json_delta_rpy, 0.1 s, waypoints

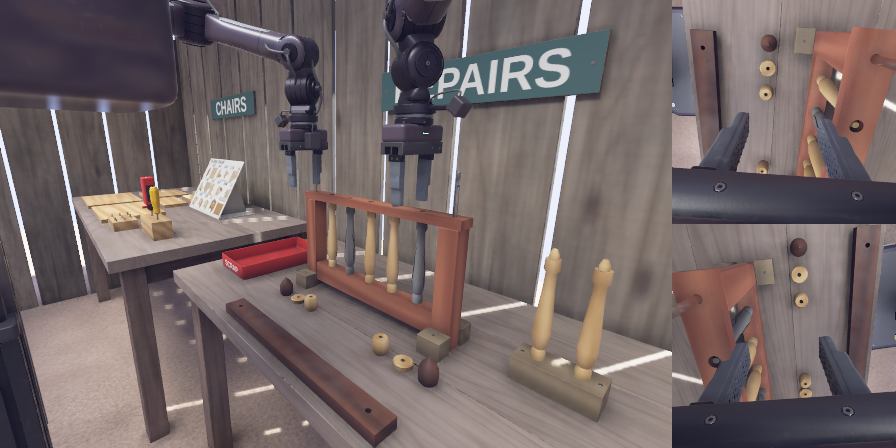R 464 -219 310, 0 0 -100, -100 7 0, 60. L 486 95 310, 0 0 -100, 100 -7 0, 60. Base. Camera -38 -539 406, 68 69 -25, 71 -71 0

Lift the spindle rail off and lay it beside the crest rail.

{"right": {"position": {"x": 58.8, "y": -8.8, "z": 2.9}, "rotation": {"roll": 0.0, "pitch": 0.0, "yaw": -0.1}}, "left": {"position": {"x": 60.1, "y": 10.7, "z": 3.2}, "rotation": {"roll": -0.2, "pitch": 0.1, "yaw": 0.7}}, "base": {"forward": -0.1, "left": -0.6, "turn_left": 0.0}}
